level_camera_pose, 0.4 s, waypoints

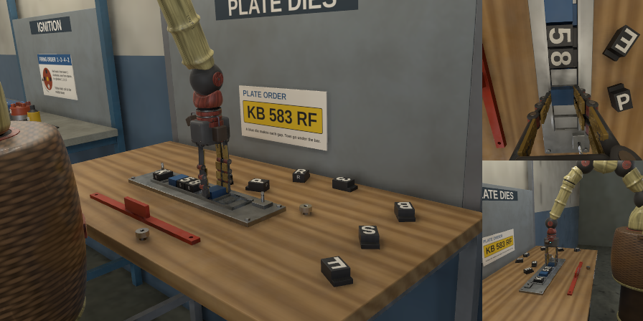R -92 396 1182, 0 100 0, 74 0 68, 47. Base. Camera 440, -2 27 96, 100 6 0
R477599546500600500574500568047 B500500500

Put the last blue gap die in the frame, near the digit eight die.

R477600546499600499574501568059
